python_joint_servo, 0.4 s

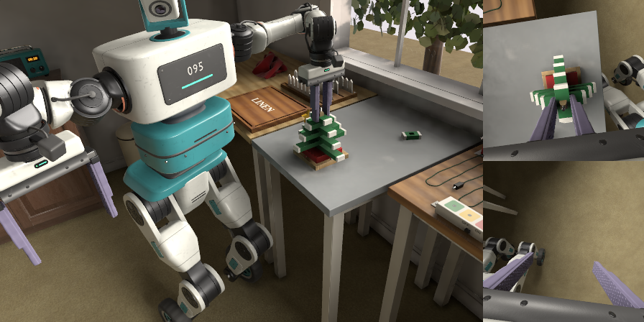R joints 32 107 -12 122 -66 100 -152, 289 -418 252, 0 0 -100, 0 -100 0, 128. L joints 74 87 -64 137 -83 97 31, 289 331 147, 0 0 -100, -33 -94 0, 28. Torso joints 302. Base. Camera 831 -490 653, -63 55 -55, 71 70 -11
right.servo_j([0.563, 1.874, -0.205, 2.131, -1.148, 1.741, -2.661])
right.gripper.move(0.128)
left.servo_j([1.295, 1.518, -1.126, 2.398, -1.452, 1.693, 0.545])
left.gripper.move(0.028)
torso.move(0.302)
base.move(0.000, 0.000, 0.000)

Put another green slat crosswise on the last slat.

left.servo_j([1.293, 1.520, -1.127, 2.400, -1.456, 1.690, 0.545])
left.gripper.move(0.051)
